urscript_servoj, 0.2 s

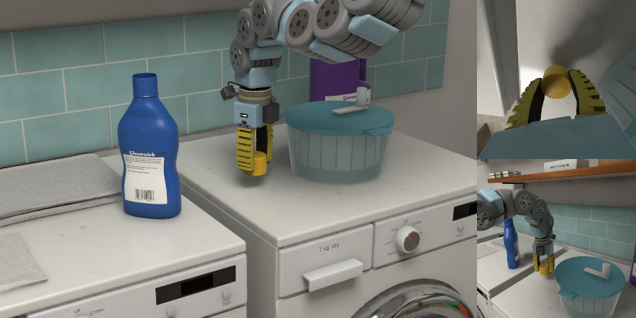R joints -3 -3 -13 27 -25 -32 -30, 419 79 52, 1 0 -100, 43 -90 0, 45. Torso joints 575. Base. Camera -712 782 537, 81 -48 -34, -51 -86 -1
servoj([-0.0521, -0.0592, -0.2199, 0.4715, -0.4303, -0.5570, -0.5288])
rq_move(131)
set_torso([0.575])
set_base([0.000, 0.000, 0.0000])

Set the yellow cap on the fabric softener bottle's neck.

servoj([-0.2090, -0.0592, -0.2214, 0.5313, -0.4657, -0.6314, -0.6027])
rq_move(158)
set_torso([0.576])
